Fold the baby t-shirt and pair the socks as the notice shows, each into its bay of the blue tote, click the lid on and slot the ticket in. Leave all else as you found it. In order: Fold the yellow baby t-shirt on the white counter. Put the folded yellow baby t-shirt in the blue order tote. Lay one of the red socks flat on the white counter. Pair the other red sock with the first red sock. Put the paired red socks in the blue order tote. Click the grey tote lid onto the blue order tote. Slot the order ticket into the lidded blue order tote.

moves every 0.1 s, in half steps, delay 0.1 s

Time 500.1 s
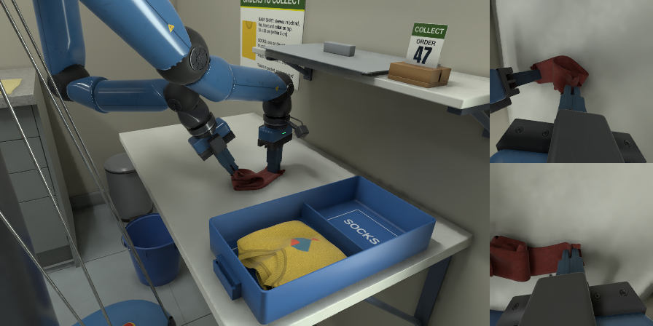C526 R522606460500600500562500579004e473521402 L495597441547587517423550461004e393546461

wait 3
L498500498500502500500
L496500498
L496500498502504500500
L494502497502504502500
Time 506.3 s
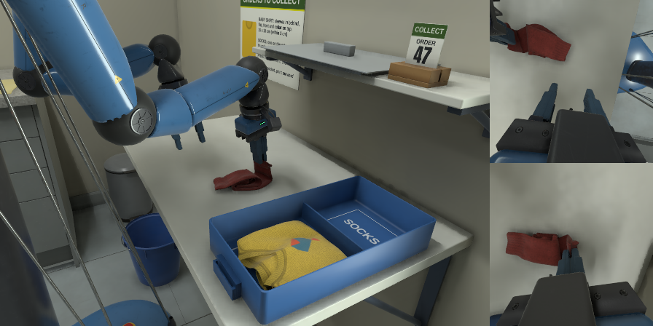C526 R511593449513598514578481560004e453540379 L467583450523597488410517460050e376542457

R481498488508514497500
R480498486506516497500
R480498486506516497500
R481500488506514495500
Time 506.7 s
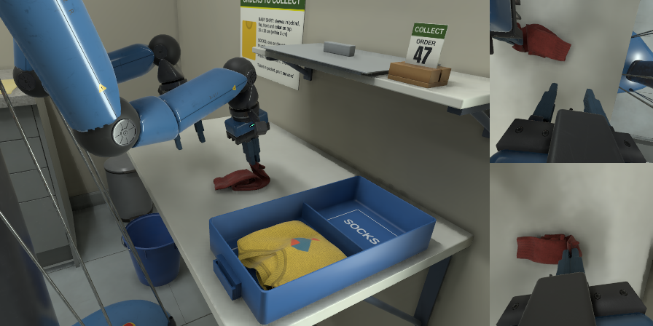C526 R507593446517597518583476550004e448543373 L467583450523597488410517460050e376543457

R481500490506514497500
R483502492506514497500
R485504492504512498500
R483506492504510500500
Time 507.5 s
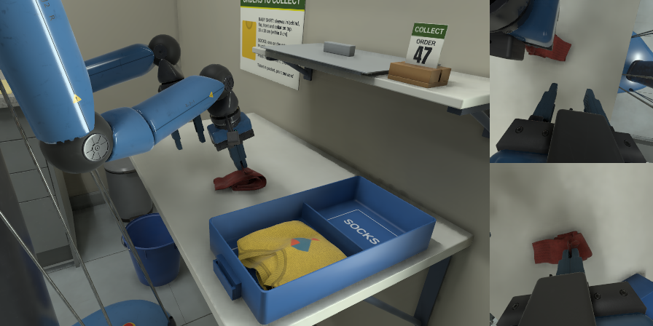C526 R499595442524595521590470531004e440545364 L468583450523597488410517460050e376543457

R486512498504510500500
R492508499
hold
hold
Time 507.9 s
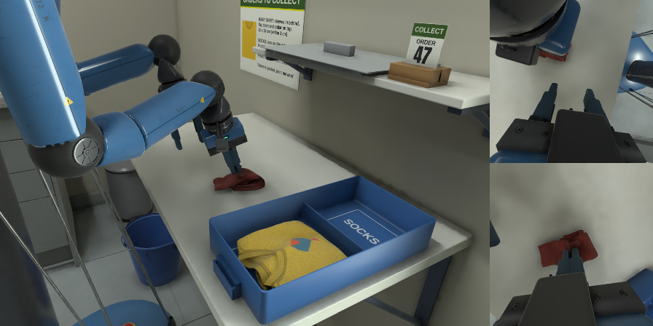C526 R496597441526594521592469524004e438546362 L467583450523597488410517460050e376543457

hold
R500506500498502502500
R498514500494502505500
R498514500495500507500
R500512502495500507500
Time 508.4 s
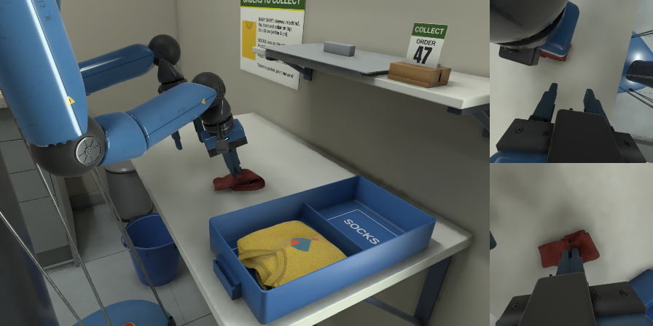C526 R496599441525595519593471524004e438546363 L467583450523597488410517460050e376543457

R500510500495502507500
R500506500495500507515
R500504500496500504506
R500502500498500502514
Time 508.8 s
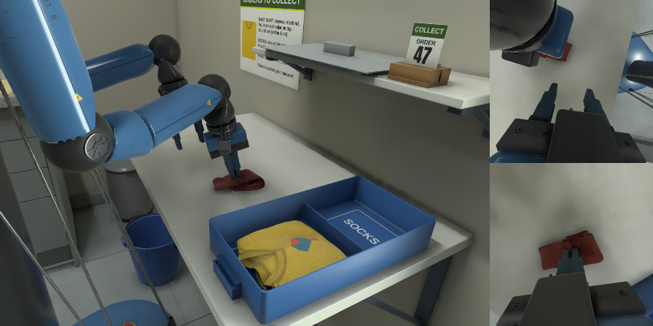C526 R496601442520597516594477525004e440545366 L468583450523597488410517460050e376543457

hold
hold
hold
hold
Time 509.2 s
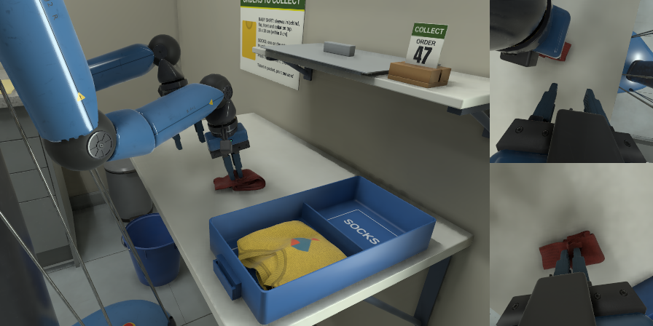C526 R496601442519597515594478526010e441545366 L467583450523597488410517460050e376543457

hold
R500500500500500500508
R500498498
R500496500
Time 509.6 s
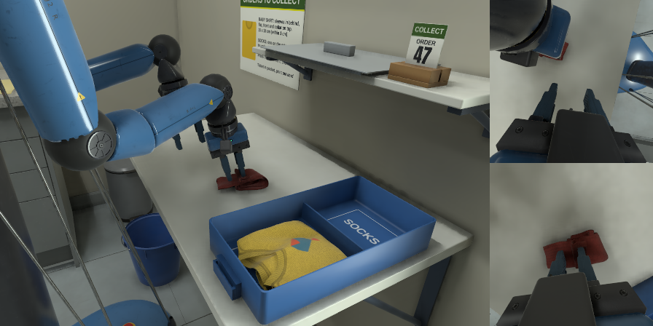C526 R496601442519597515594478526026e441545366 L468583450523597488410517460050e376543457

R500494500
R500490500500502500503
R500486500500504502500
R500480500499506506504
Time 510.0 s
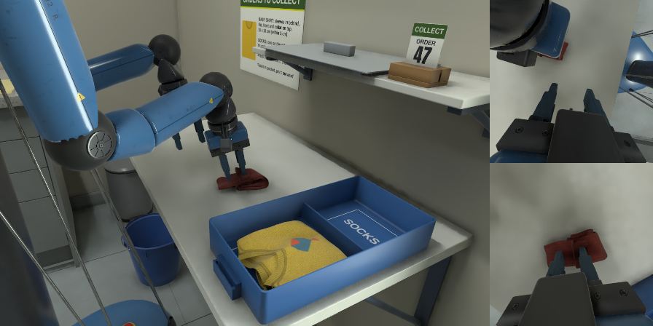C526 R496600442519597515594478525029e441545366 L468583450523597488410517460050e376543457

R502476498497508508500
R502474498497508510503
R502478498499508510500
R502484498499512508505
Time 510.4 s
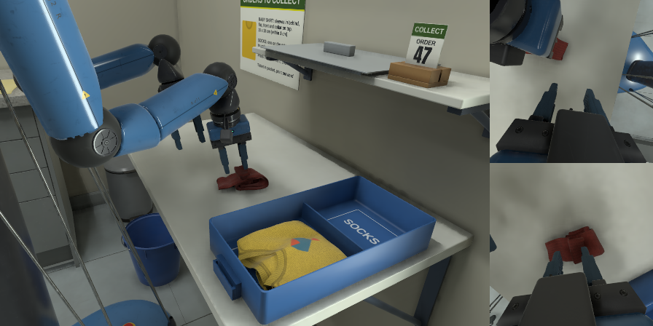C526 R496595441514598513597483520036e443545368 L468583450523597488410517460050e376543457

R502490498501518506500
R502494500500526504505
R502498500502530504500
R502498500502530504504
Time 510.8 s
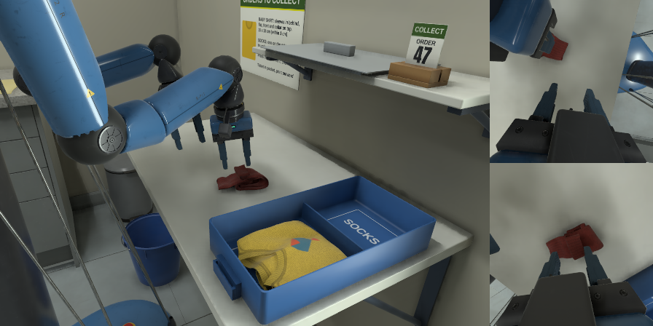C526 R497592441511599511599488507046e444544370 L468583450523597488410517460050e376543457

R502498498502530502500
R504498500502530502505
R504500500502530504500
R504500500502530504505
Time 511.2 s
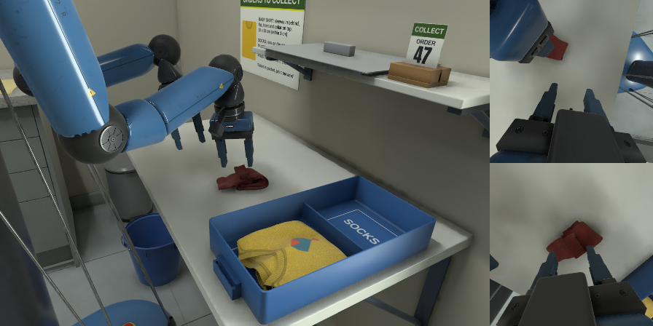C526 R497592441512599510598490483055e444544370 L468583450523597488410517460050e376543457

R502500500502530502500
R502498500502530502505
R504498500502530504500
R504498500502530504505
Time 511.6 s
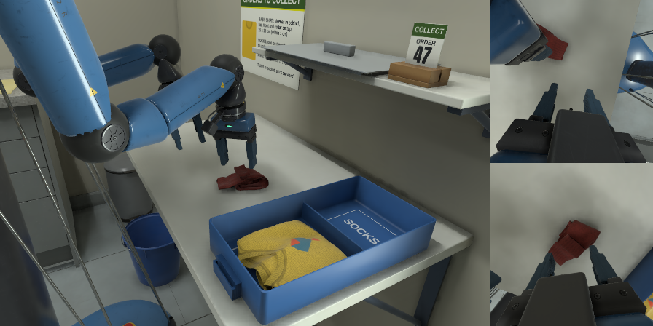C526 R498592441512599510592493461065e445544371 L468583450523597488410517460050e376543457

R504498500502530504500
R506498501502530502505
R506500501502530502500
R504500502502528504505
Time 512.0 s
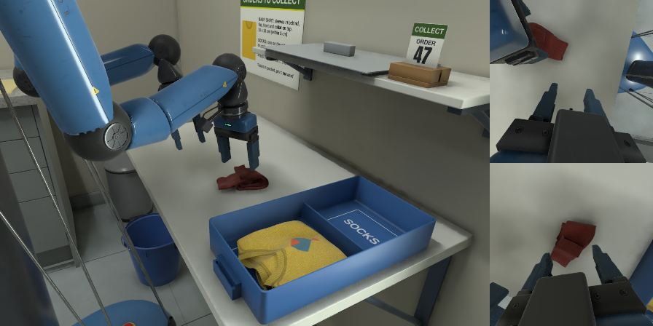C526 R499592441511599509580496441075e446544372 L468583450523597488410517460050e376543457

R504498500502528504500
R506498499500530502504
R506500499500530502500
R506500501502530504505
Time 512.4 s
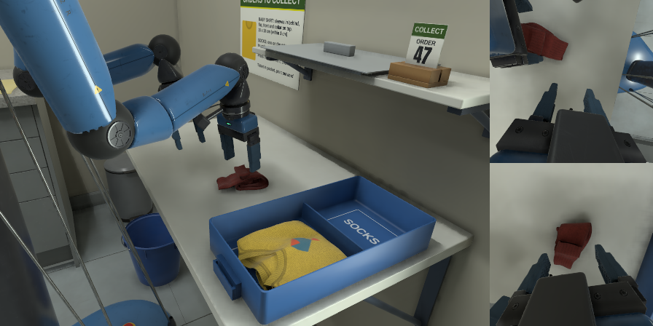C526 R500592441511599507565498424084e447543373 L468583450523597488410517460050e376543457

R506500501502530504500
R506498501502530502505
R506498501502530502500
R504500502502528504500
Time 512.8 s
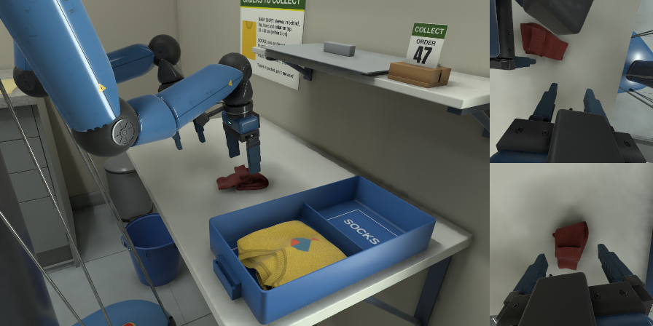C526 R502592441511599507546501411094e448543374 L468583450523597488410517460050e376543457

R502500502502516502500
hold
R500500500500500500500
hold
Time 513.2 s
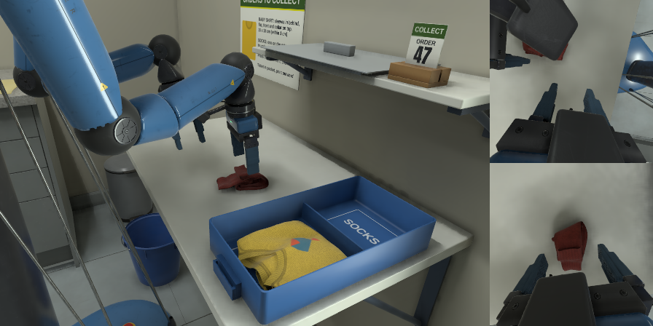C526 R503592441510599506534503406094e448543374 L468583450523597488410517460050e376543457

hold
R500504500498502502500
R502510500498504502500
R504514502498504504500
R506516501497504506500
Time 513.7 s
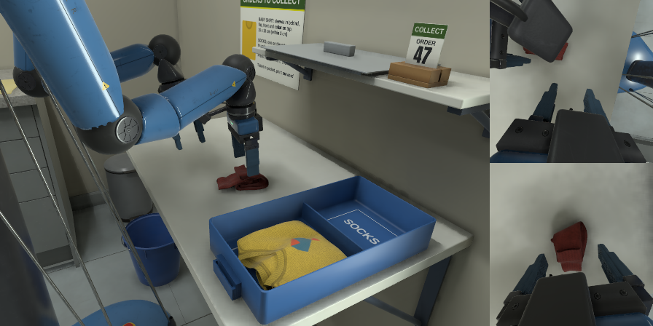C526 R503593441509599505532502405094e449542375 L467583450523597488410517460050e376543457

R506518503497506506500
R504518502496506504500
R502518502496506504500
R502520502497506506500
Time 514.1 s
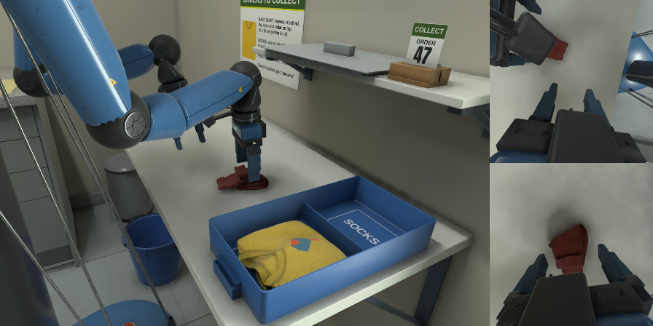C526 R504597442505600502528501404094e451541378 L468583450523597488410517460050e376543457

R502520500
R502520500498502502500
R500518500498502502500
R500516502500502502500
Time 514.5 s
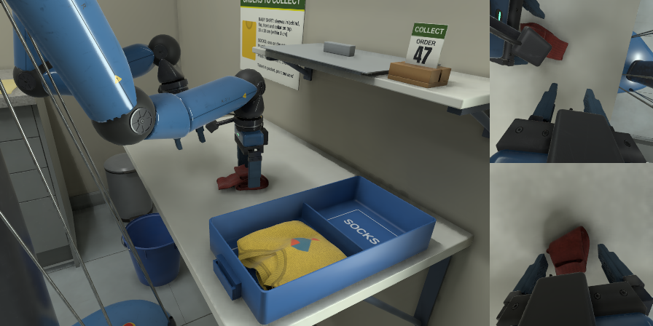C526 R504602442501600500525500403094e453540379 L468583450523597488410517460050e376543457

R500516500
R500514500
R500512500498502502500
R500510500
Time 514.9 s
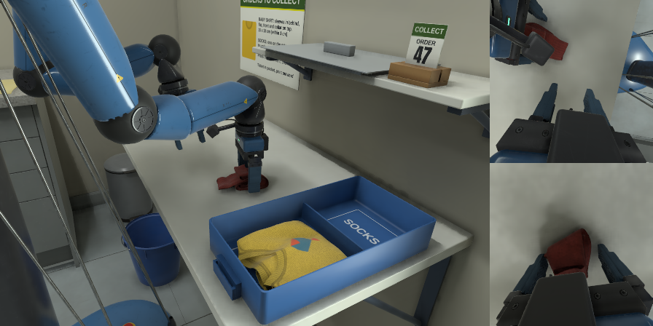C526 R504605442500600500525500403094e454540380 L468583450523597488410517460050e376543457

hold
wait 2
R500500500500500500494
hold
hold
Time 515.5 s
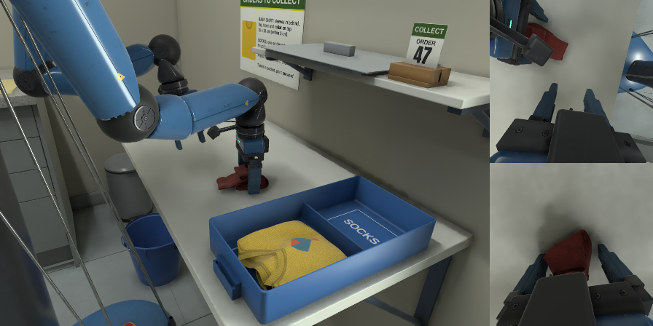C526 R504607442500600500524500403094e454539381 L467583450523597488410517460050e376543457

hold
hold
hold
R500498500500500500495
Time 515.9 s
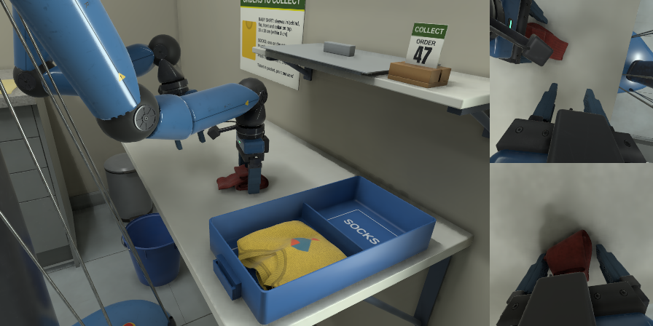C526 R505607442500600500524500403088e454539381 L468583450523597488410517460050e376543457

hold
R500500500
hold
R500500500500500500494
hold
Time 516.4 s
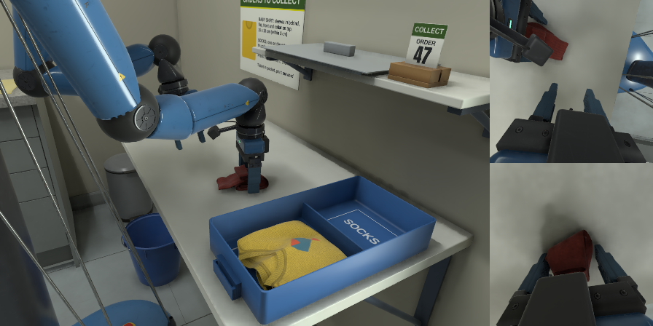C526 R505606442500600500524500403083e454539381 L468583450523597488410517460050e376543457

hold
hold
R498500500500500500494
hold
hold
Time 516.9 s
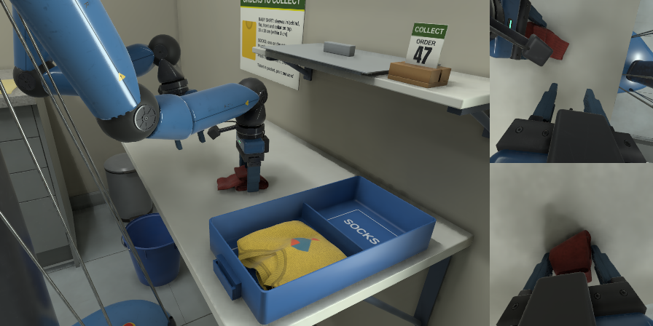C526 R504607442500600500524500403071e454539381 L468583450523597488410517460050e376543457

hold
R500498500500500500494
hold
hold
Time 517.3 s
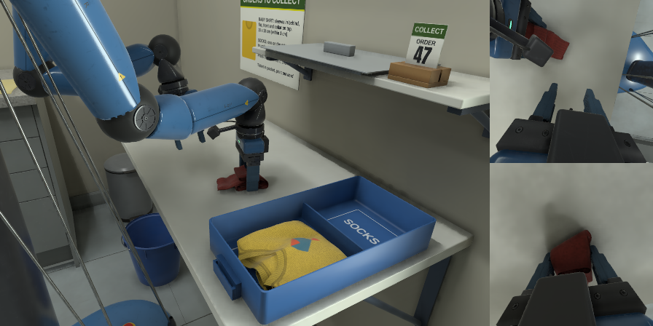C526 R504606442500600500524500403065e454539381 L468583450523597488410517460050e376543457

hold
R500500498500500500494
hold
R500500500
hold
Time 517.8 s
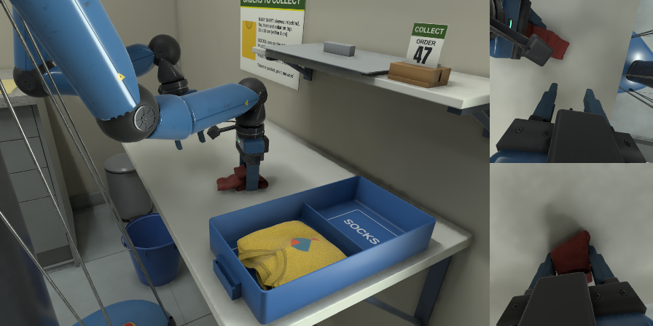C526 R504606442500600500524500403059e454540381 L468583450523597488410517460050e376543457

R500500500500500500494
hold
hold
hold
R500500500500500500495
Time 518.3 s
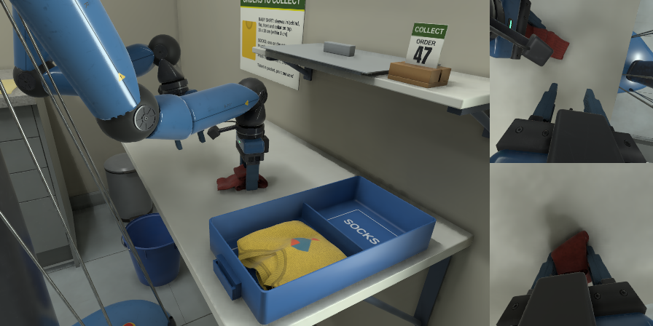C526 R504606442500600500524500403053e454539381 L468583450523597488410517460050e376543457

hold
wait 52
R500498500502500500490
hold
hold
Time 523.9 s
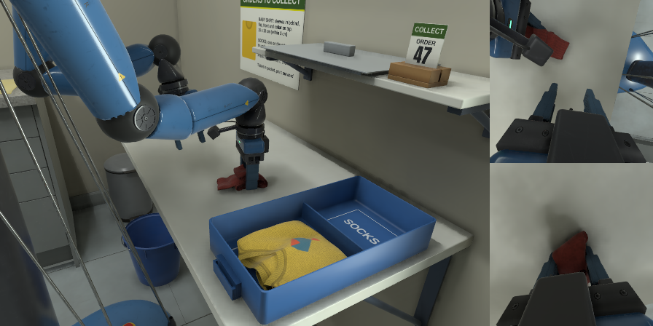C526 R505606442500600500524500403048e454540381 L468583450523597488410517460050e376543457

R500500500500498498500
hold
R498498500502500498497
R500494498
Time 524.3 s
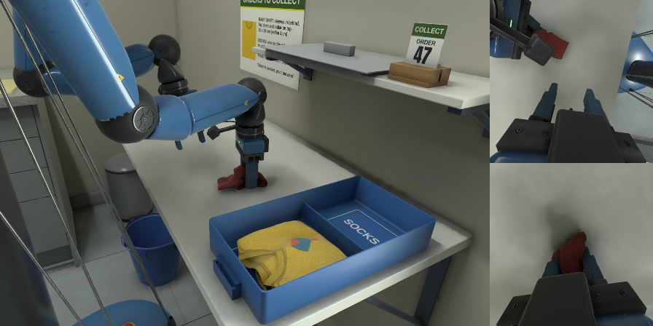C526 R505606442501600500525500403039e454540380 L468583450523597488410517460050e376543457

R500492498502500498500
R502490500502500496500
R500488500
R500488498502500496500
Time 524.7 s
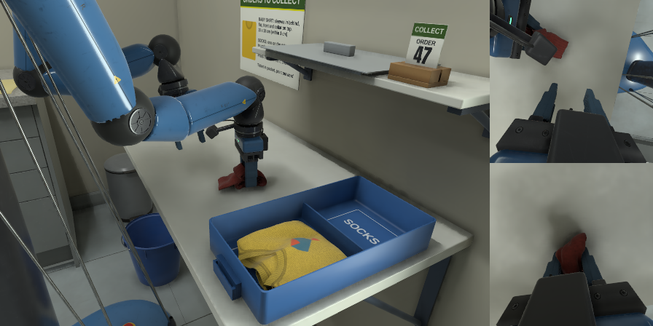C526 R505605442503600502524501403036e453540379 L468583450523597488410517460050e376543457

R502488498503500494500
R502486498505498491500
R502484498505498491500
R502482496505500491500
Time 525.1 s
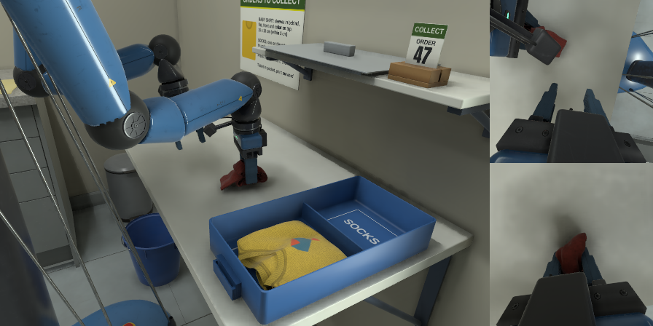C526 R505602442507600504525502403036e451541377 L468583450523597488410517460050e376543457

R504482496503500492500
R506480497503498492500
R504480498503498494500
R502488498504500496500
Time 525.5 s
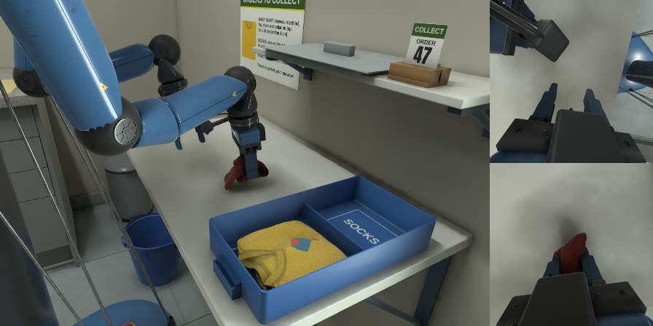C526 R506598441514599507526503404036e448543374 L467583450523597488410517460050e376543457

hold
hold
hold
R502492498500498498500
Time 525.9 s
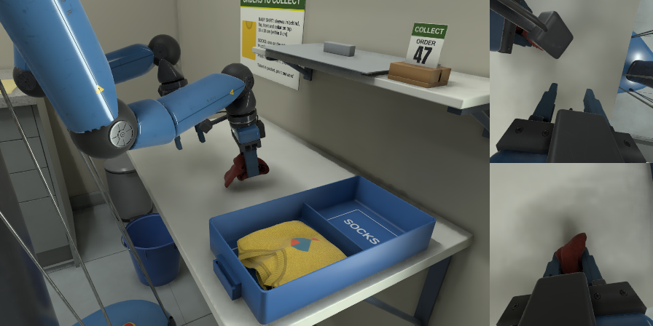C526 R506596441516598509526504404036e447543373 L468583450523597488410517460050e376543457

R504486496502498496500
R503484494502498496500
R505482491502498496500
R507480489501498494500
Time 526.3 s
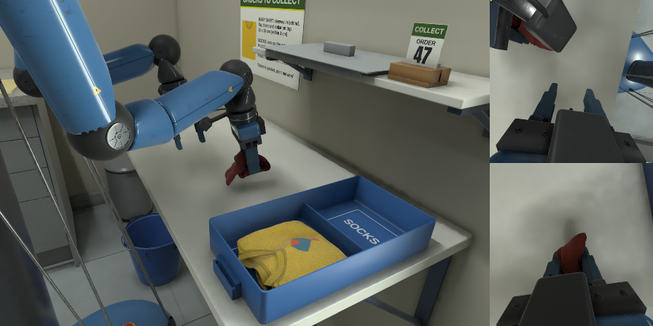C526 R507594440518598510528505404036e447543372 L468583450523597488410517460050e376543457

R511478489501498494500
R513478488503496494500
R513478486503496494500
R514478484501496494500
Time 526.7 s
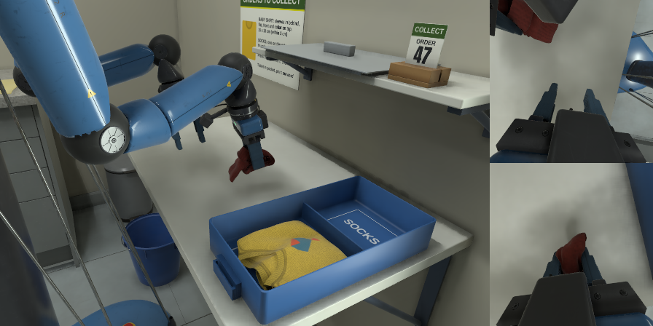C526 R509589437523597512530505405036e445544369 L468583450523597488410517460050e376543457

R516476484501498492500
R520474480503498492500
R526474477503496492500
R529472473503496492500
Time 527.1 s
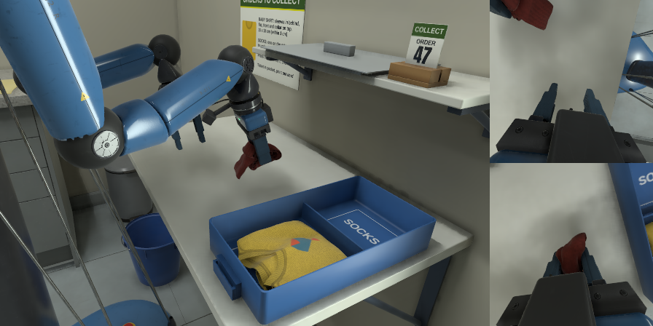C526 R513583433528595515533505406036e444545367 L468583450523597488410517460050e376543457

R533470470503496492500
R539470467501496492500
R542474465501496492500
R544478463503496492500
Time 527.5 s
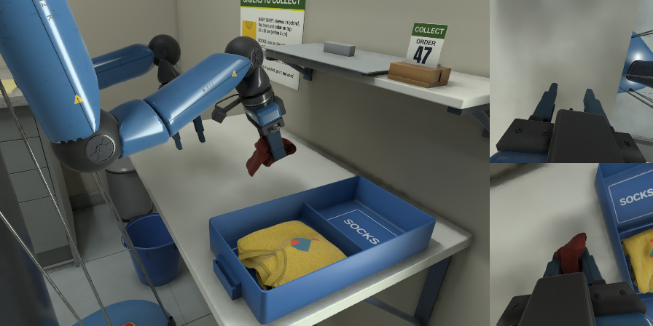C526 R521577426533593517536504407036e444545365 L467583450523597488410517460050e376543457

R546486461503496492500
R550492460501496492500
R554496458501496492500
R557498453503496492500
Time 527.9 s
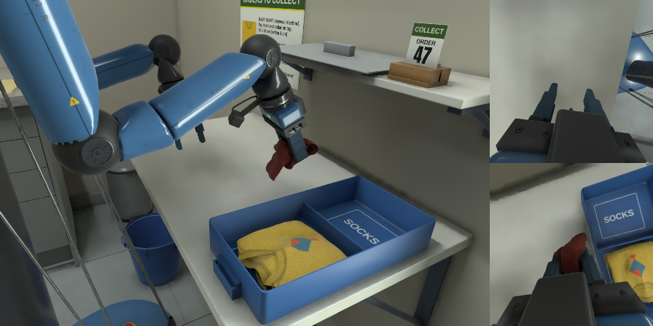C526 R531575417538590520539504408036e445545363 L467583450523597488410517460050e376543457

R563500451503496492500
R565500450501498492500
R563500453501498492500
R558500459501496492500
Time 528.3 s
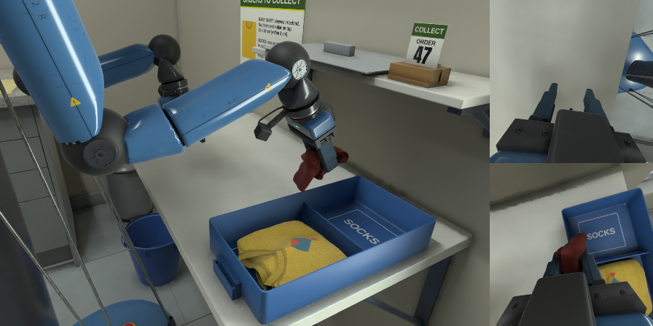C526 R545575406542588523542503409036e449544362 L468583450523597488410517460050e376543457

R554498466501496492500
R545500475501498492500
R538502484501498494500
R535504488502498496500
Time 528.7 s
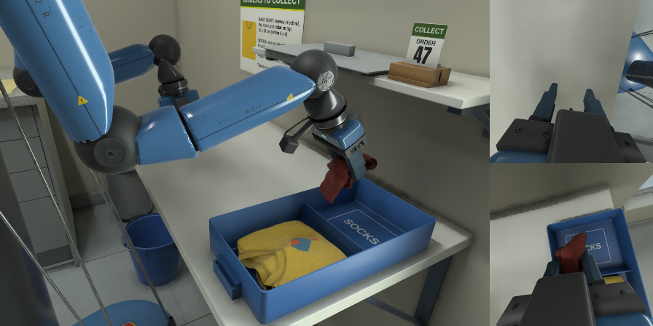C526 R556575400547585525544502410036e454543361 L468583450523597488410517460050e376543457

R533508488500500496500
R529512491500500496500
R527516493502498496500
R525518493502498496500
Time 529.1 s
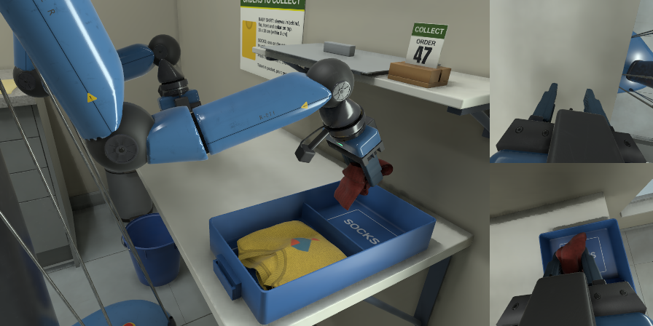C526 R563577397548584526546501411036e458542361 L468583450523597488410517460050e376543457

R523520493
R520520496500500496500
R518520498
R516520500500498498500
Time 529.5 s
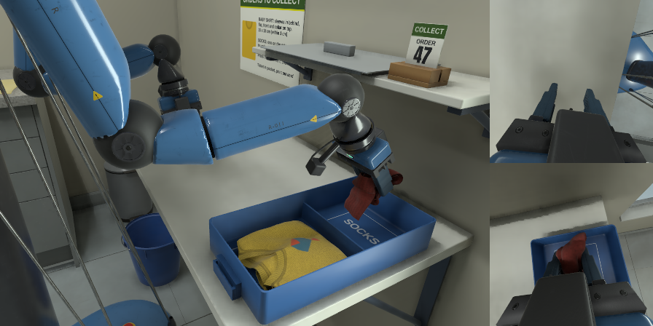C526 R568582396550582526546500411036e461541361 L468583450523597488410517460050e376543457

R514520502502498498500
R510518503502500498500
R508516501500500498500
R504510502
